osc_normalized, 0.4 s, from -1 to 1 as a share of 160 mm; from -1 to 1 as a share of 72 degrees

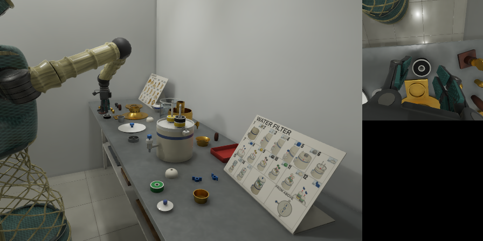R 723 72 69, 0 0 -100, 75 66 0, 63. Base. Camera -368 -1371 557, 79 54 -31, 57 -82 4

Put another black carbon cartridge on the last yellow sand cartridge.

[0.029, -0.032, -0.237, 0.000, 0.000, 0.000, -0.13, 0.000, 0.000, 0.000]
